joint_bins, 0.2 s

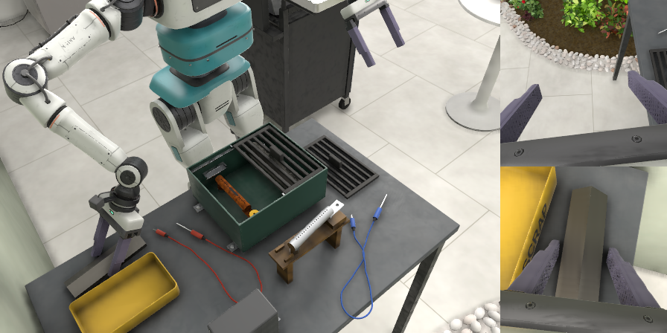R joints 60 81 -100 99 -137 71 129, 331 -621 777, 1 -58 -82, -100 -2 0, 71. L joints 17 57 -12 135 -137 86 41, 482 303 991, 67 -2 -74, -3 -100 0, 128. Torso joints 386. Base. Camera 1049 -707 1718, -53 43 -73, 69 72 -7

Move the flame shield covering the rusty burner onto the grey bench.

128 128 128 128 128 128 128 153 128 128 128 128 128 128 128 255 128 128 128 128
